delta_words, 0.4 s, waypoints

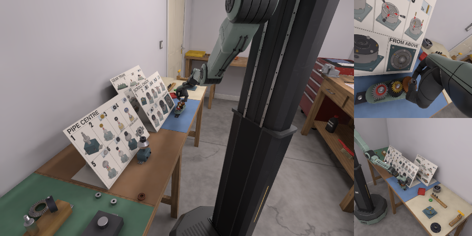R 52 585 1299, -2 100 -5, -58 3 81, 8, tips 23 37 128, 25 72 131, 8 54 76, -13 52 67. Base. Camera 654, 2 49 87, 100 -3 0

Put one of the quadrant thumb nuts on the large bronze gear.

R down 4 away 1 close 8t501506498i501492496m500500500r500500500 B500500500
